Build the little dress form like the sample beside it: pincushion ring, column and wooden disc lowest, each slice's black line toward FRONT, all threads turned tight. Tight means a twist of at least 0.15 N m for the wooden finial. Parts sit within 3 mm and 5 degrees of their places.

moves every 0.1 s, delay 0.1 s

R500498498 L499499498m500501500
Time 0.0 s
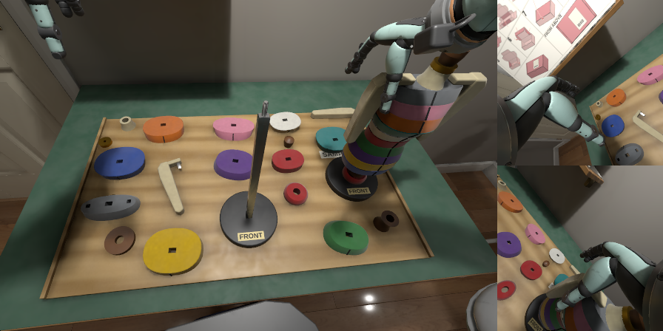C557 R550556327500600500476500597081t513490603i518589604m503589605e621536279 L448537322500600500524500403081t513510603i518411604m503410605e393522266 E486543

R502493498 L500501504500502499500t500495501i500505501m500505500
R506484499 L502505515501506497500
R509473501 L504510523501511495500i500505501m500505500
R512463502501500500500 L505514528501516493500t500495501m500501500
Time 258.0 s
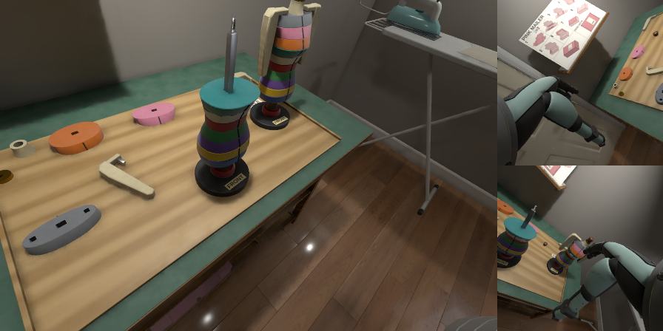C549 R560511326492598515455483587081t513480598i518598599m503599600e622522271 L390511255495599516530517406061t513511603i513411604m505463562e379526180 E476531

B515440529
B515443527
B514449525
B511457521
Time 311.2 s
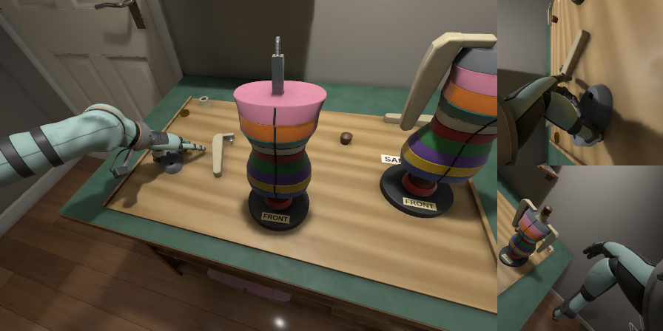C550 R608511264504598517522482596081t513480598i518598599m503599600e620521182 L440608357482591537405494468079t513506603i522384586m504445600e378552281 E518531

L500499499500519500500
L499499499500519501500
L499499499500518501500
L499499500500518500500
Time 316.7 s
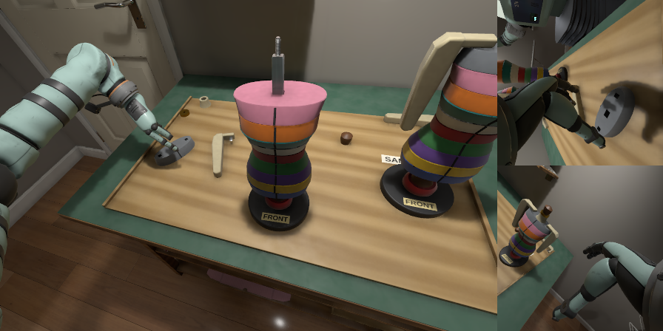C550 R608511264504598517522482596081t513480598i518598599m503599600e620521181 L439593359529591528441494580065t512512603i513410603m505460576e394558298 E518531

Lm500501498
L500498499500499500500t500496501i500508501
L500496501499495500500t500492501i500512497
L500494503498490500500t500489497i500512493
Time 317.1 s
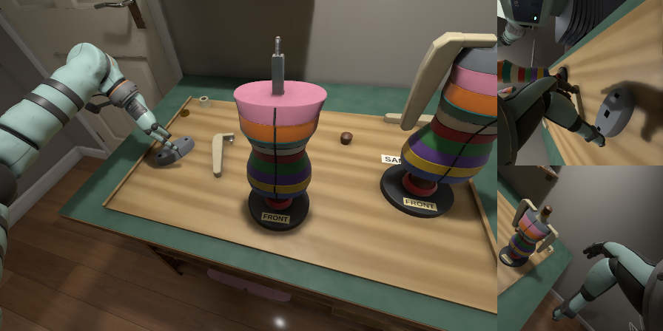C550 R608511264504598517522482596081t513480598i518598599m503599600e620521181 L439593359529591529440494580059t513510603i513413604m505463563e394558298 E518531

L501493503498485500500t500488492i500505494
L501494502497481500500t500494494i500503494
L501495502496478500500t500496494
L501495502495477500500t500498499i500503499m500500499
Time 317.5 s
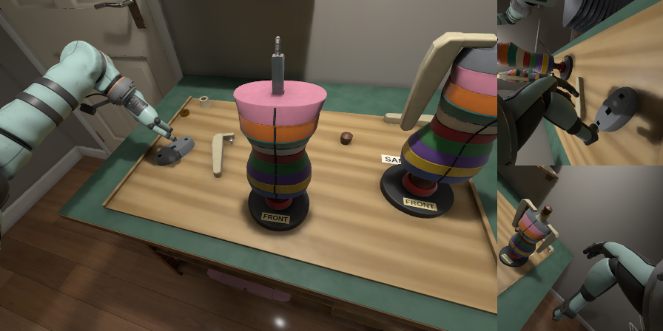C550 R608511264504598517522483596081t513480598i518598599m503599600e620521181 L439591360522593531425496566039t513496598i513425598m505464563e392557296 E518531

L501495501495476499500t500493499i500507499m500500498e490493492
L501497500496476499500t500499500i500502500m500500499
L501497500496476499500t500496499i500503499m500500499
L500496500496476498500t500494499i500505499m500500497
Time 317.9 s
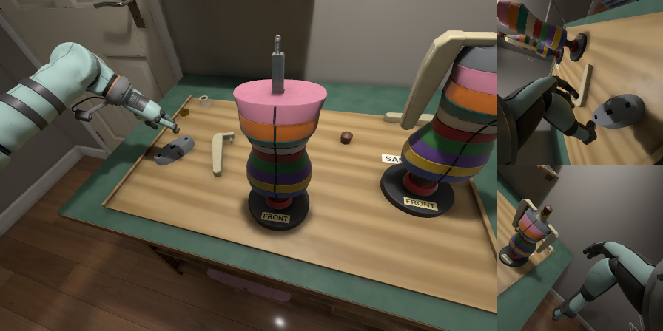C550 R608511263504598517522483596081t513480598i518598599m503599600e620521182 L439590361511595530406500534032t513492597i513431596m505464561e387554292 E518531

L500497499496476497500t500502498i500497500m500500501
L500497499496476497500i500495500
L500497499497476497500
L500497499497475496500
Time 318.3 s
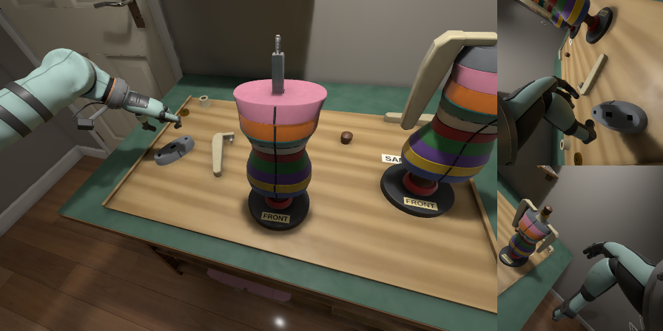C550 R608511263504598517522482596081t513480598i518598599m503599600e620521182 L439589362503597526400504498033t513492595i513430596m505464561e383550287 E518531

L500497499497475496500
L501497499498476496500
L501498499498476496500
L500497499498476495500
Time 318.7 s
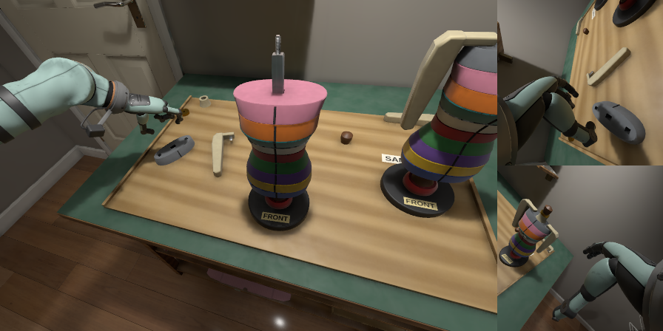C550 R608511263504598517522482596081t513480598i518598599m503599600e620521182 L439588362500597523407508465036t513494595i513427595m505464562e379544282 E518531

L500497498498476495500
L500497498499475495500
L499497499500475495500
L499498499500475495500
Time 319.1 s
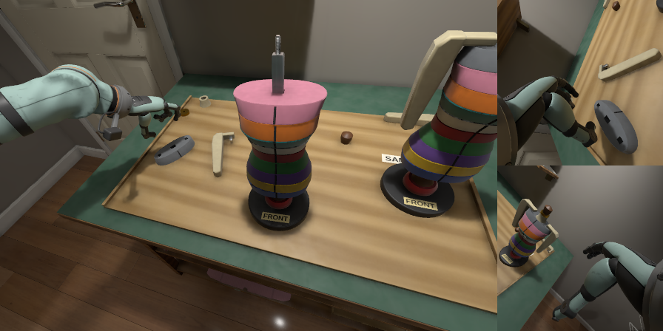C550 R608511263504598517522483596081t513480598i518598599m503599600e620521182 L440588361499598519430513430036t513494595i513427595m505464562e378540280 E518531

L500498499500476495500
L500497499500476495500
L500497499501475495500
L500498499502474495500
